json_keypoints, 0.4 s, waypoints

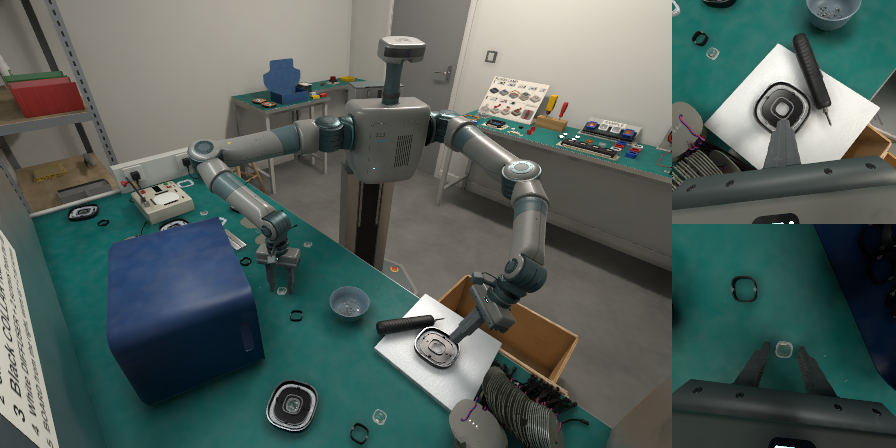R 425 -474 15, 0 0 -100, -40 -92 0, 52. L 760 -30 67, -8 -41 -91, -98 19 0, 0. Base. Camera 1222 -497 825, -80 20 -57, 23 97 2
{"right": {"points": [424.7, -473.7, 134.8, 439.4, -441.2, 14.8, 410.6, -506.9, 14.9]}, "left": {"points": [769.2, 19.3, 175.7, 749.7, -28.4, 66.9, 769.3, -32.2, 66.9]}, "base": [0.0, 0.0, 0.000]}

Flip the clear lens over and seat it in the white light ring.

{"right": {"points": [424.9, -474.1, 133.1, 439.4, -441.5, 13.0, 410.6, -507.1, 13.1]}, "left": {"points": [769.4, 19.4, 175.6, 749.8, -28.3, 66.8, 769.5, -32.2, 66.8]}}
